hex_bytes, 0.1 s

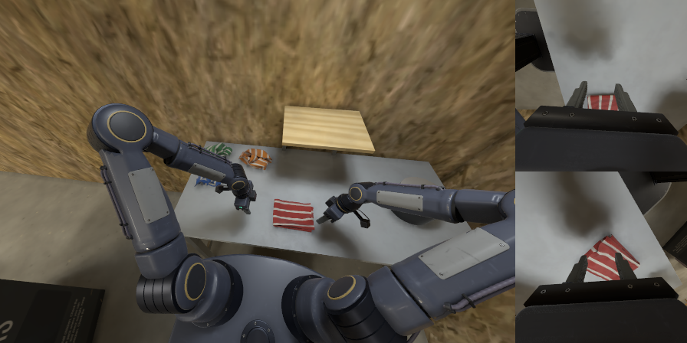R 278 692 295, -29 96 4, -73 -19 -66, 52. L -36 676 340, 17 99 3, 17 -6 98, 51. Base. Head 8 52. Camera 789, 0 79 61, 100 0 0

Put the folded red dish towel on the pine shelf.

7EF82983082881D73487E7757F0840800800800891800800800800800
